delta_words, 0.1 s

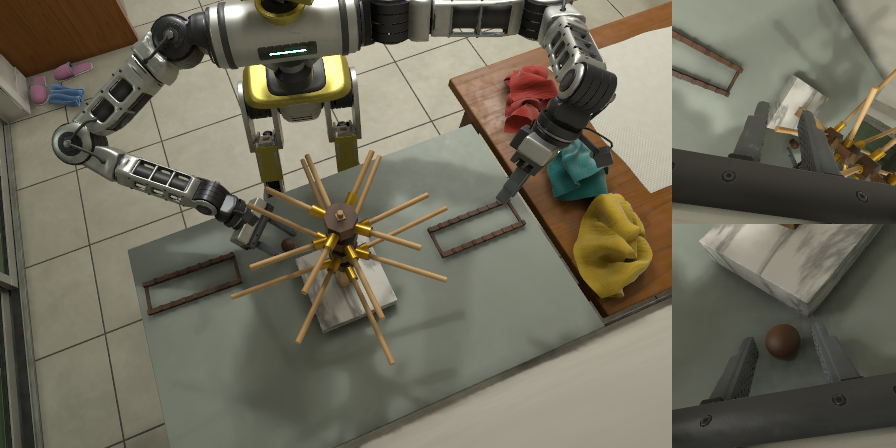R -159 976 396, 72 64 -27, -35 0 -94, 54. L 281 710 381, -35 86 -37, -61 -51 -61, 30. Base. Camera 1005, -4 91 42, 100 4 0

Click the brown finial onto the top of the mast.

R right 3 down 6 near 1 tipaway 0 L right 0
